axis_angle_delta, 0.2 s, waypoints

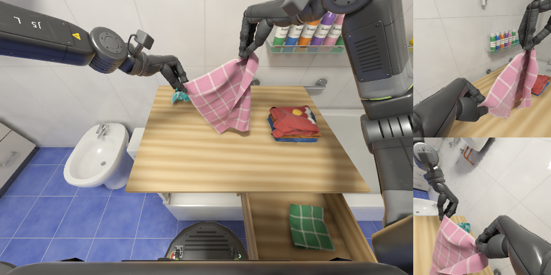R 518 -101 1182, 24 20 -95, 73 61 31, 0, tips 14 42 124, 22 49 125, 4 48 127, -13 47 121, -28 49 109. L 520 70 1073, -5 -52 -85, -93 33 -14, 0, tips 14 -40 125, 21 -52 126, 4 -51 126, -12 -47 121, -28 -49 110. Base. Head 0 50. Camera 93 0 1365, 61 0 -80, 0 -100 0

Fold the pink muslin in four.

right position: 0.0 0.0 0.0; thumb: 0.2 1.3 -0.5; index: -0.1 -0.6 -0.3; middle: 0.0 -0.5 -0.3; ring: 0.0 0.1 0.0; little: 0.0 0.0 0.0
left position: 0.0 0.0 0.0; thumb: 0.1 -1.4 -0.5; index: -0.1 1.0 -0.4; middle: 0.0 0.5 -0.2; ring: 0.0 0.0 0.0; little: 0.0 0.0 0.0
base: 0.0 0.0 0.0
